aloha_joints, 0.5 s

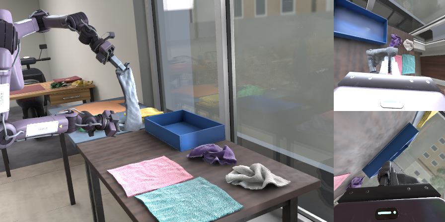R joints -13 -7 -29 93 19 -11 31, 535 7 125, 92 18 -34, 8 78 62, 4. L joints 107 43 -101 116 -48 -11 -14, 539 21 380, 50 -46 -73, -7 -87 49, 6. Torso joints 848. Base. Camera 46 -1353 544, 44 87 -25, 88 -47 -8
[1.865, 0.755, -1.762, 2.019, -0.844, -0.189, -0.245, 0.06, -0.231, -0.125, -0.498, 1.623, 0.339, -0.190, 0.539, 0.04, 0.848, 0.000, 0.000, 0.000]

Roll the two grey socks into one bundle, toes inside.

[1.847, 0.798, -1.786, 2.067, -0.838, -0.239, -0.234, 0.05, -0.230, -0.128, -0.498, 1.622, 0.342, -0.190, 1.342, 0.00, 0.848, 0.000, 0.000, 0.000]
